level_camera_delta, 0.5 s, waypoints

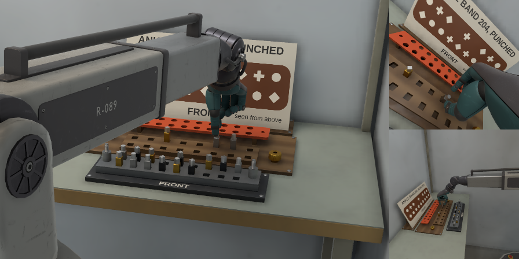R 64 545 1252, 0 100 0, 19 0 98, 9, tips 15 27 122, 15 68 123, 7 36 86, -8 31 79, -18 32 70. Base. Camera 604, 1 41 91, 100 -3 0

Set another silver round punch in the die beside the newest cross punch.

R500527499501500500501t500500500i500500500m500500500r500500499l500500501
